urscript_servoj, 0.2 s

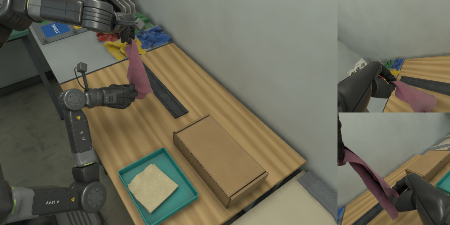R joints 46 3 -44 115 -16 -94 112, 552 8 187, 68 56 -47, 64 -76 2, 0, tips 16 46 121, 21 57 125, 4 55 124, -13 52 122, -28 54 110. L joints 129 -1 -105 60 78 -102 93, 593 40 344, 17 15 -97, -71 -66 -23, 0, tips 10 -50 120, 18 -55 126, 4 -57 126, -13 -48 122, -27 -51 109. Torso joints 258. Base. Camera 298 -649 841, 36 55 -76, 84 -54 0
servoj([0.8088, 0.0510, -0.7614, 2.0113, -0.2875, -1.6389, 1.9491]) # right
rq_move(255) # right
set_thumb([0.016, 0.046, 0.121]) # right
set_index([0.021, 0.057, 0.125]) # right
set_middle([0.004, 0.055, 0.124]) # right
set_ring([-0.013, 0.052, 0.122]) # right
set_little([-0.028, 0.054, 0.110]) # right
servoj([2.2577, -0.0224, -1.8402, 1.0387, 1.3542, -1.7742, 1.6201]) # left
rq_move(255) # left
set_thumb([0.010, -0.050, 0.120]) # left
set_index([0.018, -0.055, 0.126]) # left
set_middle([0.004, -0.057, 0.126]) # left
set_ring([-0.013, -0.048, 0.122]) # left
set_little([-0.027, -0.051, 0.109]) # left
set_torso([0.258])
set_base([0.000, 0.000, 0.0000])

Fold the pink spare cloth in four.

servoj([0.8436, 0.1044, -0.7525, 2.0375, -0.1800, -1.6550, 1.8911]) # right
set_thumb([0.017, 0.058, 0.116]) # right
set_index([0.020, 0.045, 0.120]) # right
set_middle([0.004, 0.052, 0.123]) # right
servoj([2.2639, 0.0491, -1.8183, 1.1308, 1.3610, -1.7341, 1.6026]) # left
set_thumb([0.019, -0.070, 0.110]) # left
set_index([0.020, -0.036, 0.117]) # left
set_middle([0.005, -0.046, 0.121]) # left
set_base([0.000, 0.000, 0.0001])
